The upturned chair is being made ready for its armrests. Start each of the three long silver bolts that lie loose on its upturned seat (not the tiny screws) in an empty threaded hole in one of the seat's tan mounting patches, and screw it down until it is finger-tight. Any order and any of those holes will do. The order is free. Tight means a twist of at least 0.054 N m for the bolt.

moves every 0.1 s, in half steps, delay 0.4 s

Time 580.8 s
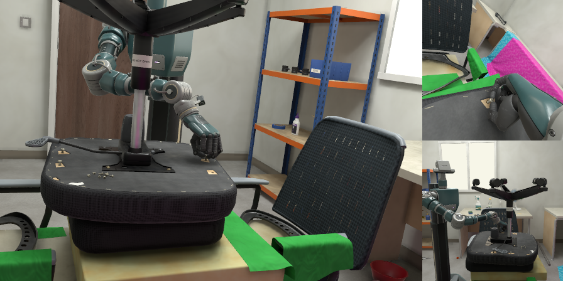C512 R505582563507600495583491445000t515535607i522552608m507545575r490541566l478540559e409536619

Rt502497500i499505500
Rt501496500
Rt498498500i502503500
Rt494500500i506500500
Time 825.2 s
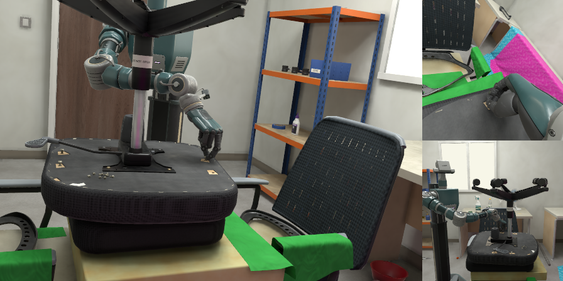C512 R506579566501600500583499444000t519547621i524553625m506553625r490542556l478542551e411531617

R497500507i494478489
hold
Rt505524484i494478489m499484490
R500498506
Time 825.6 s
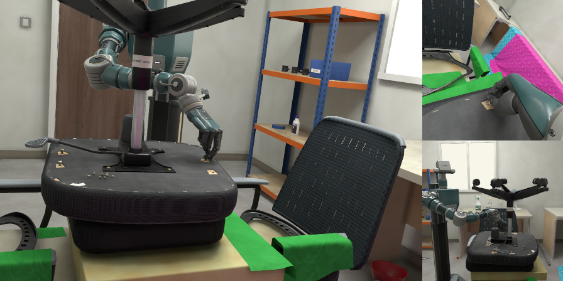C512 R505578565501600499583499444000t516554618i524554625m505549623r490542556l478542551e411530617

R501492509m499484490
R501486509t504525483
R502480510m499483489
R503480508i494478489
Rt505526482m499485490
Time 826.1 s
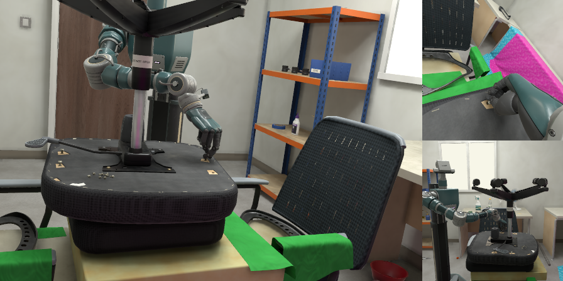C512 R505578565500600499583499444000t516554618i524553625m505548623r490542556l478542551e410530616

Ri494478489
R499500502
hold
Rt504524484i494479489m499486491
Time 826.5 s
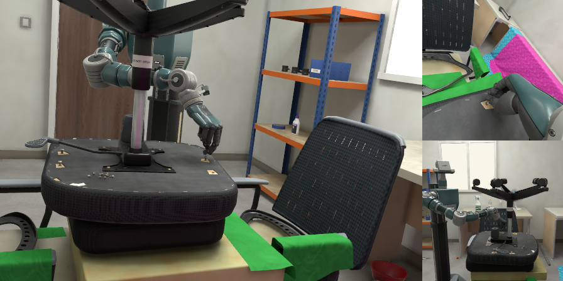C512 R506575566500600500583500444000t516553619i524553625m505546622r490542556l478542551e410529616

Rt502510494i497489495m500496496r500499502l500499501
Rt499486502i501507500m500512501r500499504l501498505
Rt498473505i501515502m500520503r500499506l501497506
Rt497473505i501515502m500519504r500499505l501498506
Ri499510501m500513503r500500502
R499498502t500493501r500500502
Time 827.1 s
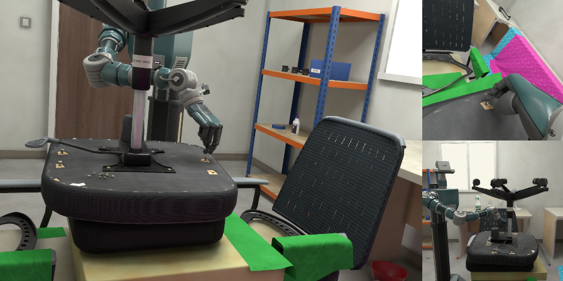C512 R506575566500600500583500444000t517552619i525554625m506549622r490541558l478541553e410529616

Ri499501499r500500502l500500501
Ri500500499l500500501
Rt501501501i499499499m501500499r500500502
hold
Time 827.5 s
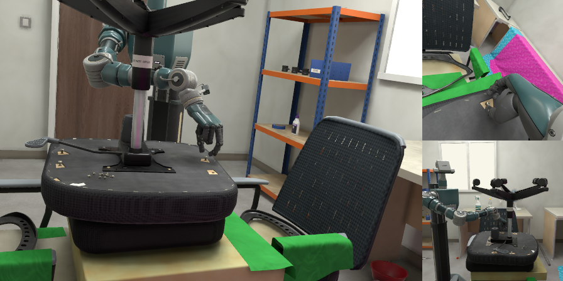C512 R506575566500600500583500444027t514526623i525568627m505567626r490541563l479539558e410529616

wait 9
Ri500501500
Rt500494501i500508502m499494497
Rt499482502i497521502m499482483
Rt500470500i496530500m499478466
Rt500469497i493528496m500482460
Rt501478496i494517496m500495471
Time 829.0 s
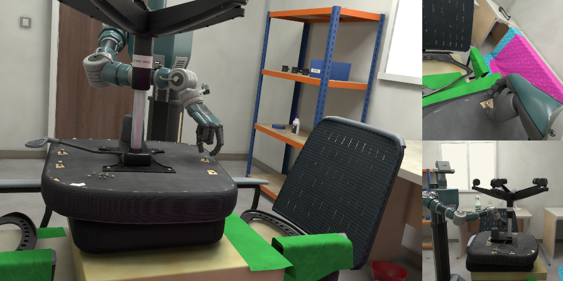C512 R505575566500600500583500444027t515526625i523568626m506568625r490541566l479539559e410529616

Rm501498486
Rt500496499m501499494
Rm501499495
Rt504504501i503499500
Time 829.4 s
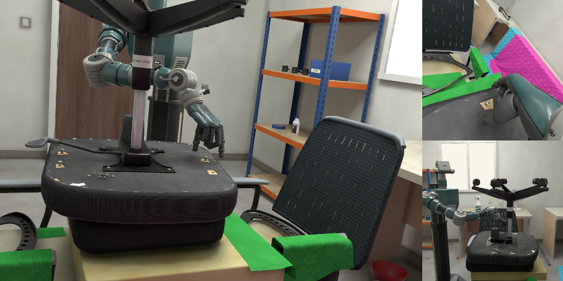C512 R506575566500600500583500444063t515495625i518600626m505543586r490541566l479539559e410529616

Rt510510502i506500500
Rt509523503i506489503
Rt505524503i504489503
Rt502522501i502489503
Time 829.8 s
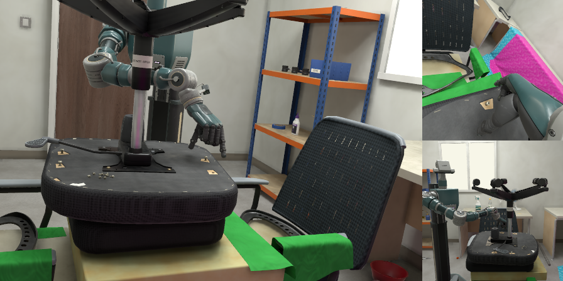C512 R506575566500600500583500444070t516488623i516604624m506543575r490541566l479539559e410529616

Rt501516499i500489502
Rt502511498i500489501
Ri500489501
Rt500503499i499489500
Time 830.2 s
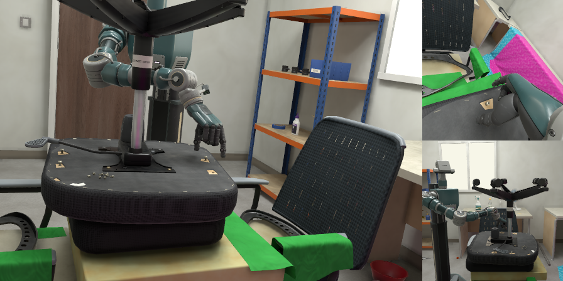C512 R506575566500600500583500444043t524511627i522595627m506543574r490541566l479539559e410529616

Ri499491500
hold
Ri500496499
hold
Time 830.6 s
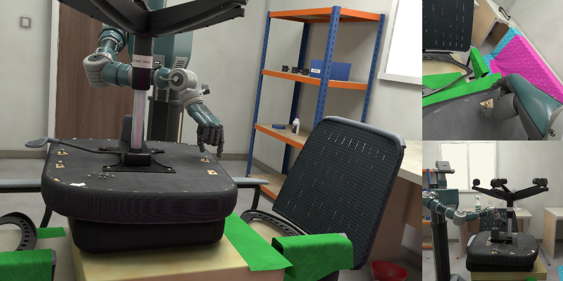C512 R506575566500600500583500444023t526524625i522582629m506543574r490541566l479539559e410529616

Rt499502500i500505499
Rt500505500i500493498
Ri500491498
Ri500490498
Ri500495499
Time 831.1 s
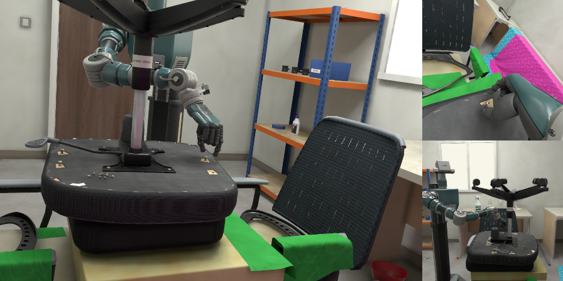C512 R506575566500600500583500444018t525525625i521573628m506543574r490541566l479539559e410529616

hold
hold
hold
hold
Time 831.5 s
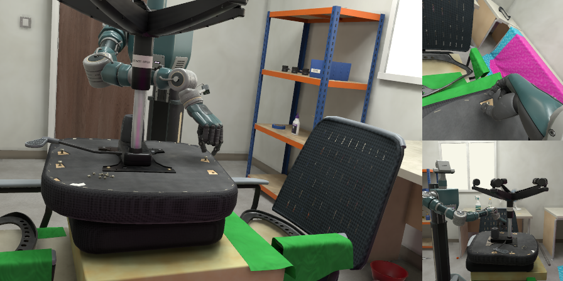C512 R506575566500600500583500444009t525530625i521564625m506543574r490541566l479539559e410529616

hold
R494504493
R490508487
R489512489
R493512495
R496514498
R499512502
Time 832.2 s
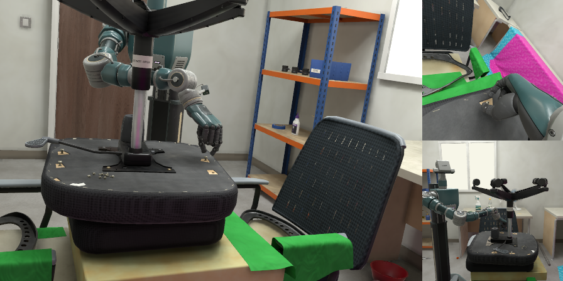C512 R505576565500600500583500444008t525530625i521563625m506543574r490541566l479539559e410529616

hold
hold
R499498502
hold
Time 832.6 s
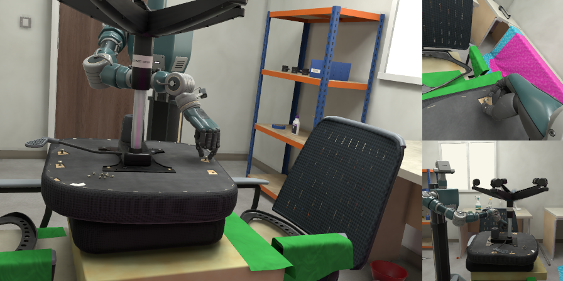C512 R504579564500600500583500444008t525530625i521563625m506543574r490541566l479539559e410530617

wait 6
Rt501519496i500487496
Rt502527491i500486495
Rt501527490i499486494
R502498501t501531483i499486494
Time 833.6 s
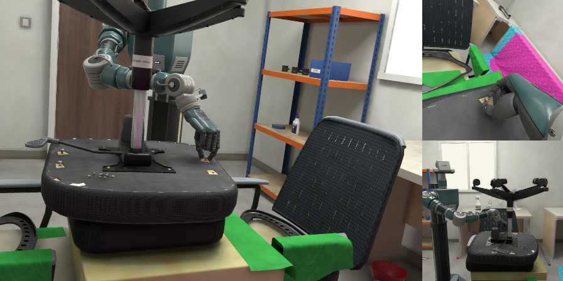C512 R504579564500600500583500444008t525530625i521563625m506543574r490541566l479539559e410530617

Rt501531482i499486494
Rt501530482
R504498500t502529483i498485493
Rt503527484i498484493
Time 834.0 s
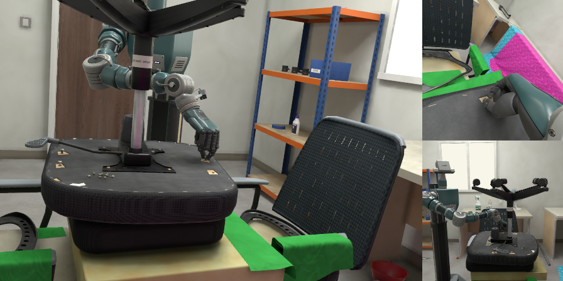C512 R503579564500600500583500444000t527541623i522558624m506543574r490541566l479539559e410531617

Ri498483493
hold
Rt500509493
R496498505
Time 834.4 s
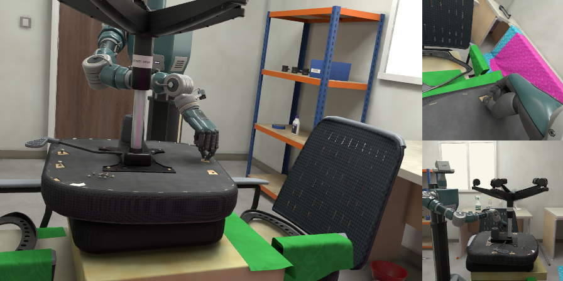C512 R503578564501600500583499444000t532549619i521559624m506543574r490541566l479539559e410531617

Rt499508494i499488494
R499492502
R499486502i500487494
R498482504
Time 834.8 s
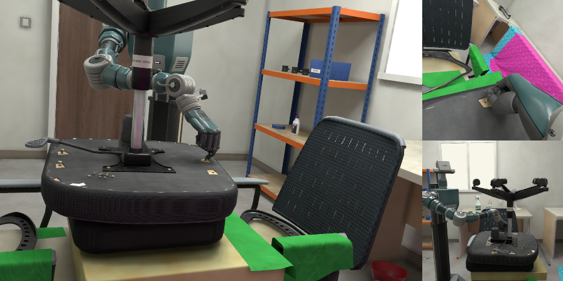C512 R504579563501600500583499444000t533562611i521554622m506543574r490541566l479539559e411530617

R496482505i500489494
Rt498505497i499491495
hold
R501498503
